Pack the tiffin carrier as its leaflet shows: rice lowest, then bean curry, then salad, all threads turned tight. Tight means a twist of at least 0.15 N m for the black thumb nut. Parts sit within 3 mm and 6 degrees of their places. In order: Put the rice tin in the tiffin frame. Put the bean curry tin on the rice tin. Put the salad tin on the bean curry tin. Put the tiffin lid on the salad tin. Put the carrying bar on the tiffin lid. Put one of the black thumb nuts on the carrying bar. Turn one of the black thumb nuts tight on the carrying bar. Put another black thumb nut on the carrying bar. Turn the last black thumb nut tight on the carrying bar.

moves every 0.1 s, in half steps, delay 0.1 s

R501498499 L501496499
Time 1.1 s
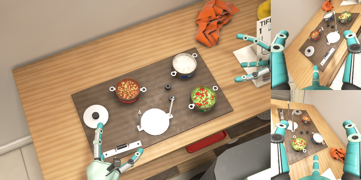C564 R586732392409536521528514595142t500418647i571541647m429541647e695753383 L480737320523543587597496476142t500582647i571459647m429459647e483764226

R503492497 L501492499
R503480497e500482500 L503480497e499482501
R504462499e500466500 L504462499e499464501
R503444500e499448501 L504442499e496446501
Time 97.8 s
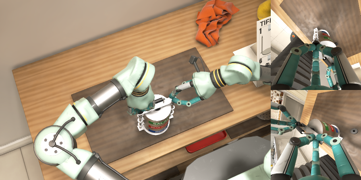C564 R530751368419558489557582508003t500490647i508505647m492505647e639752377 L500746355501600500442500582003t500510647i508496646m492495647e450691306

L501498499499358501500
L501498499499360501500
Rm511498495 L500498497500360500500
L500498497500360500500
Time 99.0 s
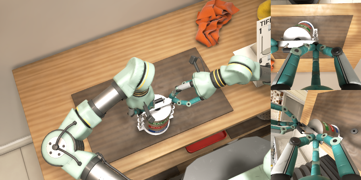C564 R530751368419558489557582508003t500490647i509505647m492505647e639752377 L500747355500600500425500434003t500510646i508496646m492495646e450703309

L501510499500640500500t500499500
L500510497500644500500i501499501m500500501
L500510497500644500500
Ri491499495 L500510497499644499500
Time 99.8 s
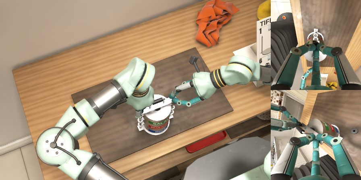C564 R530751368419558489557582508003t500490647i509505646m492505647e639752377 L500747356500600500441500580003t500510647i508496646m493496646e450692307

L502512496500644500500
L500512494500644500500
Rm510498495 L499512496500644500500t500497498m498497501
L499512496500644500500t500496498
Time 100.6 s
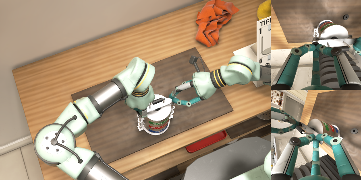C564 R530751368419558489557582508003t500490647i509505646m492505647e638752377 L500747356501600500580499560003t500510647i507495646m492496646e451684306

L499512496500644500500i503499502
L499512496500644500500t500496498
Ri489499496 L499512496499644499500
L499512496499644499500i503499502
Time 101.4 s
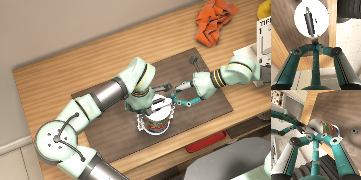C564 R530751368419558489557582508003t500490647i508505647m492505647e639752377 L500747356500600499551499414003t500510647i507495646m492496646e453677305

L500512497500554500500t500496497m498496502
hold
Lt500495497
Ri490499495 Lt500499500
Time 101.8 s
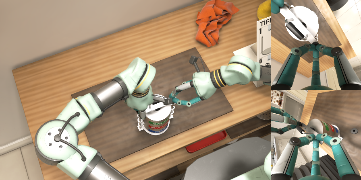C564 R530751368419558489557582508003t500490647i508505647m492505647e639752377 L500747356500600500521500402001t500508645i507495646m492496646e453676305

L500508497t500501501i505499502
L500500497t500502501
L500490497499494499500t500501501
Ri490499495 L501488499499454499500
L501490499500410500500i503500502m498497502
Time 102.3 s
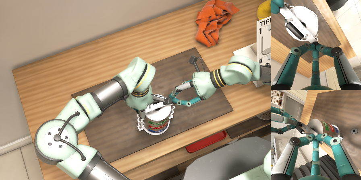C564 R530751368419558489557582508003t500490647i508505646m491505647e639752377 L500746356501600499534499406007t500509647i512494648m491492648e453676305

L502494496500376500500i498501499m500501499
L502496496500364500500i497501499m501503499
L500496497500360500500i497501498m501503498
L501498499500358500500i498500499m501502499
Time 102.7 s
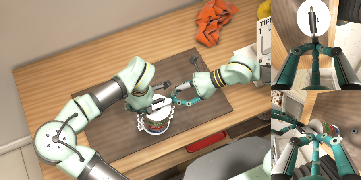C564 R530751368419558489557582508003t500490647i508505646m492505647e639752378 L500746355501600499586499449004t500509647i510495647m491494647e452679305

L501498499500358500500
Rm510499495 L503498497500358500500
L500498497500360500500
L500498497500360500500
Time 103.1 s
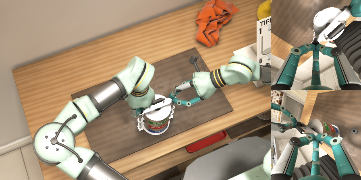C564 R530751368419558489557582508003t500490647i508505646m492505647e639752378 L500746356501600500592499540003t500509647i509495647m492495647e451682305

L500498497500360500500
L503498497501358501500
L503498497500358500500
L503498497500358500500
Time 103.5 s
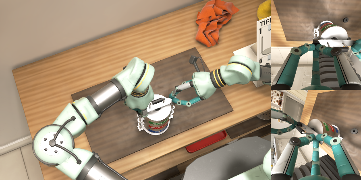C564 R530751368419558489557582508003t500490647i508505646m492505647e639752377 L500746355501600501532499595003t500509647i509495647m492495647e450685305

L501498499500360500500
Rm511499495 L501500499500368500500
L501508499500406500500
L503518497500458500500
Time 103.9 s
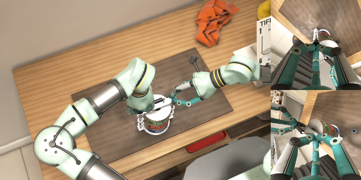C564 R530751368419558489557582508003t500490647i508505646m492505647e639752377 L500747356500600501463499593003t500509647i509495647m492495647e450690306

L501516499499530501500
L503510497499588501500
Ri490499496 L501510499499626501500
L500510497500640500500
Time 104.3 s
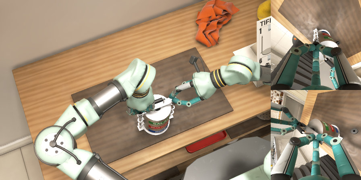C564 R530751368419558489557582508003t500490647i508505647m492505646e639752377 L500748356500600501510499599002t500509646i508495646m492496646e450688306

L500510497500642500500
Rm510498495 L500510497500644500500t500501501
L500510497499644501500m500499501
L500510497497644500500t500502501
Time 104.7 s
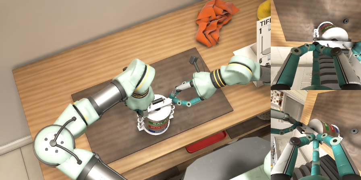C564 R530751368419558489557582508003t500490647i508505647m492505646e639752377 L500748356500600501580499559002t500508646i508495646m492496646e450684305

L500510497497644500500i500501501
L500510497499644499500
L502510496500644500500
L502510496500644500500i501500501
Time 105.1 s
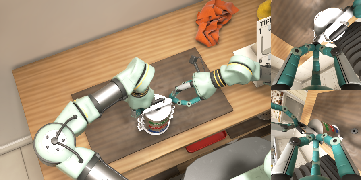C564 R530751368419558489557582508003t500490647i508505647m492505646e639752377 L500748356501600500600499491002t500509646i508495646m492496646e451681305

Ri490499495 L502510496499644501500t500502501
L502510496497644500500m500498501
L502510496497644500500
L500510497499636499500i502501501
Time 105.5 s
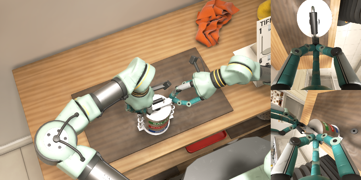C564 R530751368419558489557582508003t500490647i508505646m492505647e639752377 L500748356500600500551499414002t500509646i506494646m492497646e453678305

L499510496500598500500t500503501i503502501
Rm511498495 Lm500497501
Li504502501
Lm500496501
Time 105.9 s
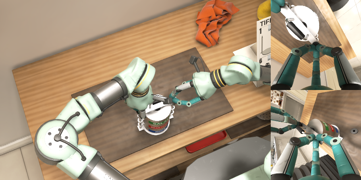C564 R530751368419558489557582508003t500490647i508505646m492505647e639752377 L500748356500600500522500402002t500509646i507495646m492497646e453676305

hold
L500508497t500507501i508499501m495493501
L502494496t500517501i517494501m486488501
L502480496497496500500t500522501i521492501m482486501
L500476497500468500500t500514500i520491501m482488501
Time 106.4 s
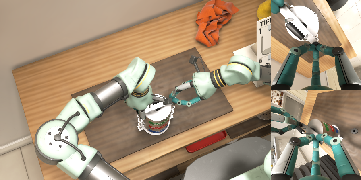C564 R530751368419558489557582508003t500490647i508505646m492505647e639752377 L500748356500600499522499402020t500520647i515493646m486490646e453676305

Ri491500496 L501480499500434500500t500501500i507495500m494498500
L502492496500408500500t500496500i497499500m501503500
L502496496500398500500t500496500i493501500m504505500
L501498499500396500500
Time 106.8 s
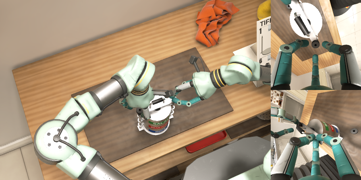C564 R530751368419558489557582508003t500490647i508505646m492505647e639752378 L500745355501600499556499417038t500525647i525487647m476486647e453676304

L501498499500396500500m502502500
L501498499500396500500
L501498499500400500500
L501498499500430500500
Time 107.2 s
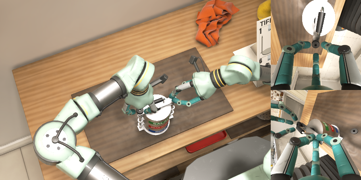C564 R530751368419558489557582508003t500490647i508505646m492505647e639752377 L500745356501600500594499465033t500524647i521488647m479488647e452678305

L500498497500462500500
hold
hold
hold
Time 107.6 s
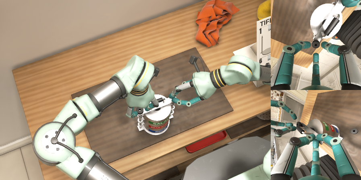C564 R530751368419558489557582508003t500490647i508505646m492505647e639752377 L500745355501600500599499489032t500524647i521488647m479488647e452679304

L503510497
L503524497
L503534497500500503500
L501532499
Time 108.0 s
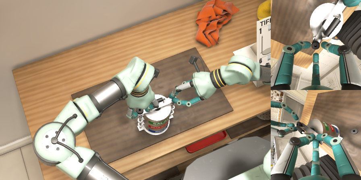C564 R530751368419558489557582508003t500490647i508505646m492505647e639752377 L500748355501600500599499489032t500524647i521488647m479488647e451681305

L503522500
Ri491499497
hold
hold
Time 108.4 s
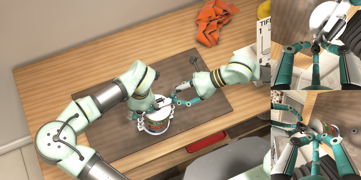C564 R530751368419558489557582508003t500490647i508505647m492505646e639752377 L500752356500600500599500489032t500524647i521488647m479488647e452683306

Ri490499496
Lt500496500i496502500m504502500
Lt500495500m505502500
Rm511498496 Lt500495500i496503500m505503500
Lt500495500i495503500m505503500
Lt500495500m505503500
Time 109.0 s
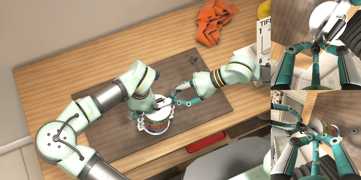C564 R530751368419558489557582508003t500490647i508505647m492505647e639752377 L500752356500600500599500489023t500519647i517490647m483490647e452683306

Ri490499495 Lt500499499i499501499m502501499
Rm511499495 Lt500492496i489506494m511506494
Lt500485492i480511488m520512487
Rm511499494 L500498497500502500500t500480489i474514483m525515482
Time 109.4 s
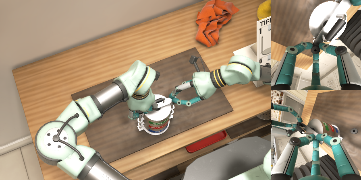C564 R530751368419558489557582508003t500490647i508505647m492505647e639752377 L500752356500600500599500489019t500517646i515491646m485491647e452683306

L500496497500514500500i475514484m525514483
Rm510499494 L500496497500528500500
L501496499500538500500
L501496499500540500500i476514484m525512484
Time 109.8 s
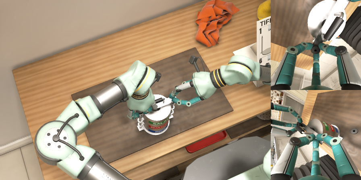C564 R530751368419558489557582508003t500490647i508505647m492505646e639752377 L500752356500600500596500473017t500516646i514491646m485494646e452682306

L501496499500540500500
L501496499500542500500t500487494i484512490m520506490
L502496496500542500500t500485493i483514488m523506488
L502496496500542500500t500483491i481516486m526507485
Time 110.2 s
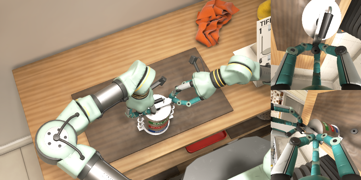C564 R530751368419558489557582508003t500490647i508505647m492505646e639752377 L500752356500600499587500451017t500516646i513489646m484495646e452681306

L502496496500542500500t500482490i479518484m528508483
L501496499500540500500m528507483
L501496499500534500500i480520484
Rm511499495 L501496499501524499500m529505484
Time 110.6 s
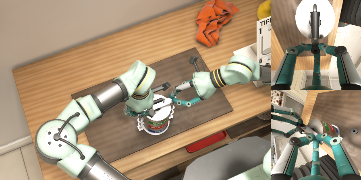C564 R530751368419558489557582508003t500490647i508505647m492505646e639752377 L500752356500600499574500433017t500516645i513489646m484496646e452680306

L501496499501518499500
L501496499500516500500i481522484m530504484
Ri491500495 L503496497500516500500
Rm511499496 L503496497500516500500i482523484m530502484
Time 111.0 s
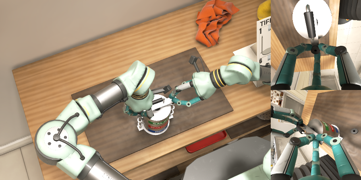C564 R530751368419558489557582508003t500490647i508505646m492505646e639752377 L500752356500600500568500427017t500516645i513488646m484496646e452680306

L501498499500500500500
Lt499483491i482524483m531501483
hold
Ri491499496
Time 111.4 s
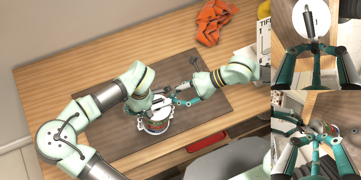C564 R530751368419558489557582508003t500490647i508505646m492505647e639752377 L500752356500600500569500428017t500516645i513489646m484495646e452680306

Rm511499495
Rt500499500i492500497m510499495 Lt499484492i481523484m530502484
R508486500t500491500i500505498m502504496 Lt500492497i490510494m514503494
R518468502t500484500i508509498m494509496 Lt500501500i500500501m500500501
R530442502500500497500i510510498m491510496 Lt500501500i501499500m499499500
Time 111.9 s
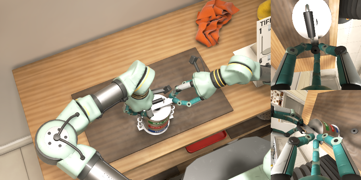C564 R532749368419558489557582507017t500479647i511511644m490510643e639751378 L500752356500600500569499428020t500517646i514488647m483495647e452680306

R535420502500500492500i512506501m488507500 L503498497t500503500i503499500m498498500
R525424518502502482500i509501502m490502503 Lt500503499i504499499m498497499
R507448540501502469500m493499504 Lt500504500m498497500
R493490551500504459500i503499502 L500496497503494497500t500502500m498497500
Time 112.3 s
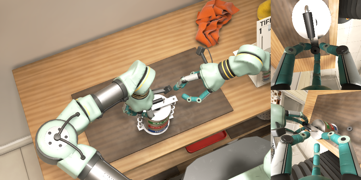C564 R536739371425565490565576507035t500474647i521513646m479514645e638738385 L501752356500600500569499427026t500520645i517487646m480493646e452680306

R487526548501504455500 L499492499507482490500m499499500
R488558536503506453500 L497488497510472485500t500501500i502501500m499498500
R491578525504506452500 L499484496512464480500t500502500m500497500
R494588520504506452500 L500482494512462478500t500502501i502501501
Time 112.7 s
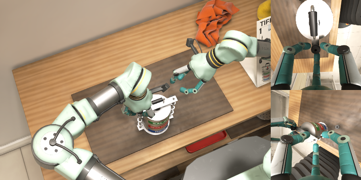C564 R534747379445583492583556506036t500474647i523513647m477513647e630727389 L500751356507600505578497437029t500522646i519487646m479490646e449683301

R494592517504506452500 L500482494510462476500t500502501m500498500
R494594517505506453500 L499484496510462476500
R494596517505508453500 L499484496509462475500i501501500
R494596517505508453500e421496492 L500484497508462473500m500499500
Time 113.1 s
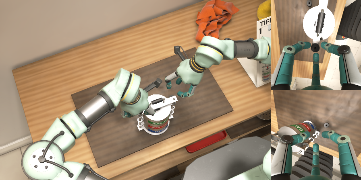C564 R533766383473596496596527503036t500474647i523513647m477513647e619723390 L500748356521597515590487459031t500524647i520488647m479489646e444687293

R493596515505508453500 L500484497506462472500
R494584514505506459500 L500484497506462472500
R497568511506504466500 L500486497505462470500
R498544507503502477500 L502484496504464469500
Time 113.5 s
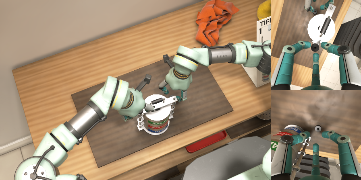C564 R532781385497600500600503500036t500474647i523513647m477513647e606723388 L500745356532591524594472479032t500524647i521488647m479488646e440692285

R501522501503502489500 L503484497502466470500
R503506500 L503484497501466469500
L503484497499466467500
L500486497499466467500
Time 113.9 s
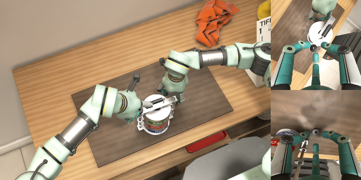C564 R532783386500600500600500499036t500474647i523513647m477513647e603723387 L500743356543584532589455498032t500524647i521488647m479488646e438697278

L499486496498468466500
L499486496498470466500
L499486496497470465500
L499486496495470463500
